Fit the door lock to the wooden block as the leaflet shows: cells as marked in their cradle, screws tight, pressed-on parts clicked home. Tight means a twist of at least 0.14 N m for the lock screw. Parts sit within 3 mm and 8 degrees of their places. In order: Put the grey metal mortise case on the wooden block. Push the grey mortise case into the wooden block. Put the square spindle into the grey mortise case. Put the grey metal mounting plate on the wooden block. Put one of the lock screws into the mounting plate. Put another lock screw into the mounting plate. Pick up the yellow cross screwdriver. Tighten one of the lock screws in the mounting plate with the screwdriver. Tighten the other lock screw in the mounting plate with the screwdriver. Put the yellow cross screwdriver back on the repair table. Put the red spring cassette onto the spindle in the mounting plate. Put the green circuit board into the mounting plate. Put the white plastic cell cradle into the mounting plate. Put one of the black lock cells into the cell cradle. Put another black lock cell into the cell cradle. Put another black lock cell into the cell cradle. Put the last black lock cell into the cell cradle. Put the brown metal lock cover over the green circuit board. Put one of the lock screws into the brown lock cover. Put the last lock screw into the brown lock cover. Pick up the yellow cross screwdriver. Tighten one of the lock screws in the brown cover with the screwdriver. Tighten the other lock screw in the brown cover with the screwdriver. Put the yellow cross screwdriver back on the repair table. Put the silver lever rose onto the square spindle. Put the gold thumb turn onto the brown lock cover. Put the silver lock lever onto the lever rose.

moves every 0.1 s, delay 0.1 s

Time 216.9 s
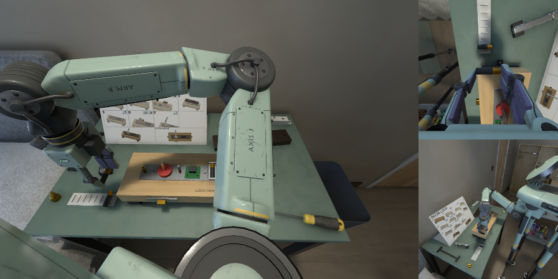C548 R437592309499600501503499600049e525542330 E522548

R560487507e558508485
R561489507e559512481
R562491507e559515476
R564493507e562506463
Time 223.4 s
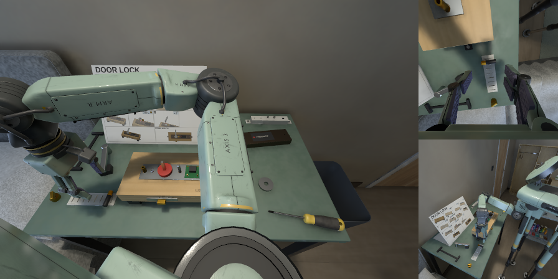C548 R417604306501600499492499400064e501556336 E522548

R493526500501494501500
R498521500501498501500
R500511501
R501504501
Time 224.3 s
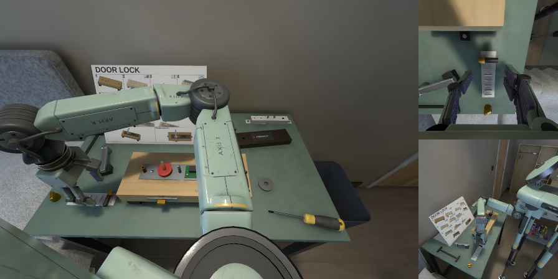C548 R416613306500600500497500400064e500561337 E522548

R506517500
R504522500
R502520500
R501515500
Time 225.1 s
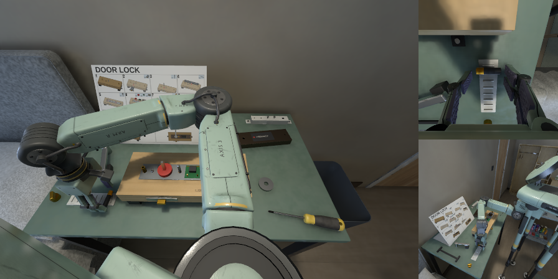C548 R418624306500600500497500400064e502566338 E522548

R500500500500500500460
R500500500500500500460
R500500500500500500460
R500500500500500500460
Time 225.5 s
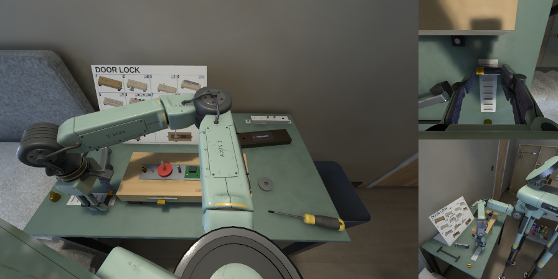C548 R418624306500600500497500400050e502566338 E522548

R500500500500500500490
R500500500500500500490
R500500500500500500490
hold
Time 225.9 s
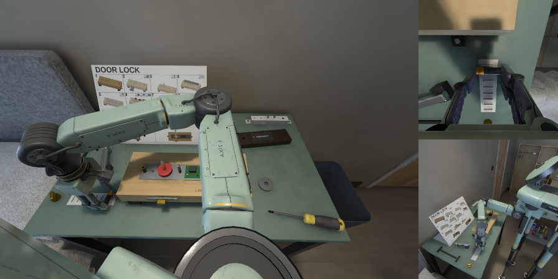C548 R418624306500600500497500400049e502566338 E522548

hold
R500491500
R501481500
R502468500500502500500
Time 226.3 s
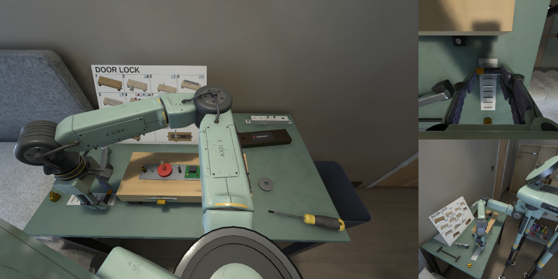C548 R418620306500600500497500400049e503564337 E522548

R505457498500505500500
R515455495500513499500
R526458493499523499500
R538470490499533500500
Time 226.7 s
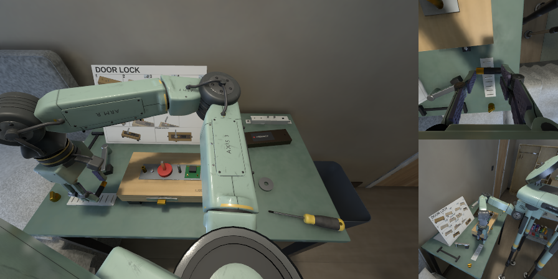C548 R424602304500600500478500402049e508554336 E522548

R547480488500542500500
R550490491500545499500
R550493495499546499500
R551494501498546499500
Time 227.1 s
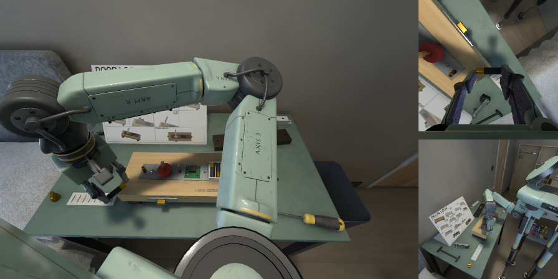C548 R445595300499600501423500436049e530545330 E522548

R550494507499546499500
R550494512499546499500
R550494516499547499500
R549495518499546499500e555492455
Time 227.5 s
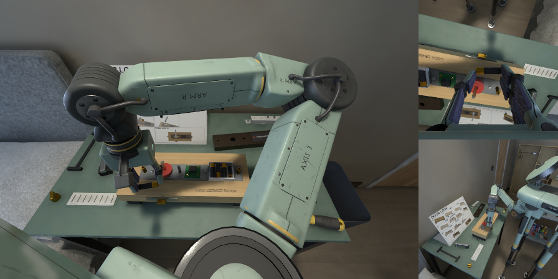C548 R467593305499600500400499499049e556542316 E522548

R550494520500546499500e551492450
R549494518500545499500e545494449
R550494517500546499500e539494446
R551494514500546499500
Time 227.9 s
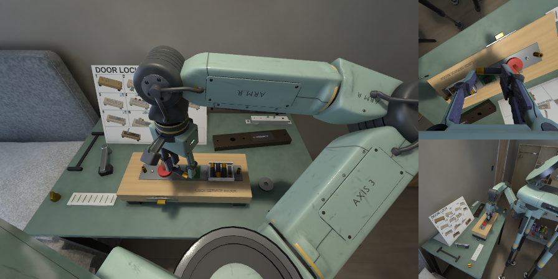C548 R491590313499600500429500570049e577539293 E522548

R550494511500545499500
R550495509500545499500
R549499507500543499500e519504451
R541508505500535499500e516515468
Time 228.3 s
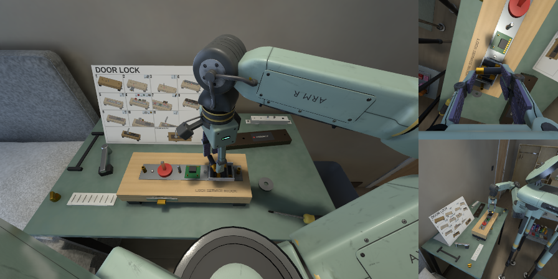C548 R512589316499600500486500599049e587539269 E522548

R529517504500524499500e512516480
R515520503500513499500
R504518501
R500511500
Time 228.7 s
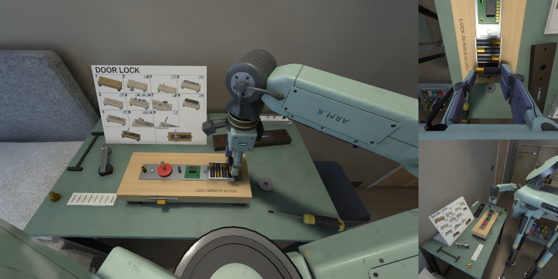C548 R518596317500600500503500600049e590545264 E522548

hold
hold
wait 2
R500501500
R500503500
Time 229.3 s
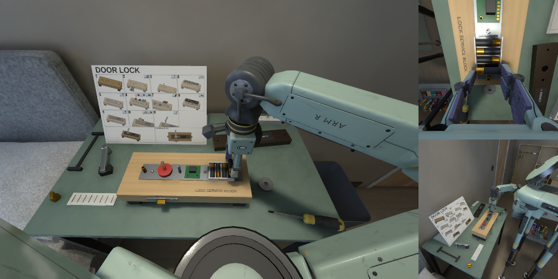C548 R518597317500600500503500600049e590545264 E522548

R500505500
R500505500
R500505500
R500505500
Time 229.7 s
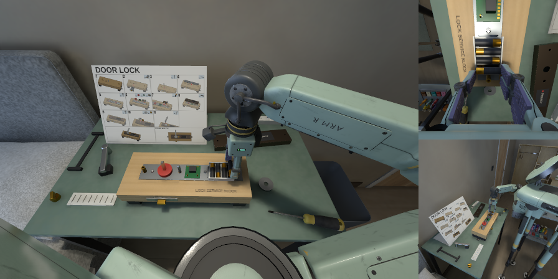C548 R518599317500600500503500600049e591546264 E522548

R500505500
R500505500
R500505500
R500505500
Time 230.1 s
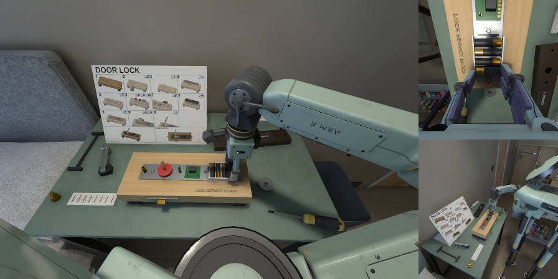C548 R518602317500600500503500600049e591547264 E522548

R500505500
R500500500
hold
hold
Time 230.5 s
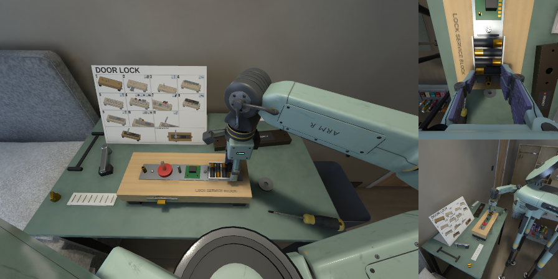C548 R518602317500600500503500600049e591547264 E522548

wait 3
R500500500500500500510
R500500500500501500509
hold
hold
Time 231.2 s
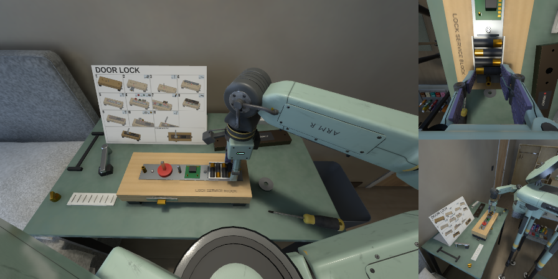C548 R518602317500600500504500600058e591547264 E522548

hold
hold
R500490500
R502481503
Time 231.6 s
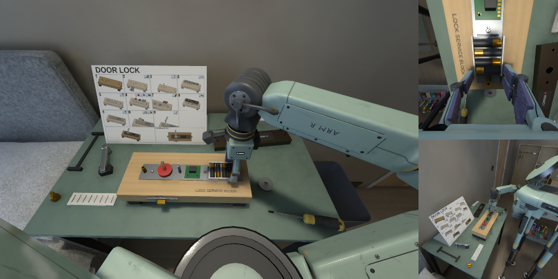C548 R518600317500600500504500600058e591546264 E522548

R510483518500498500500
R520492534500497500500
R527502545500496500500
R530509551500496500522
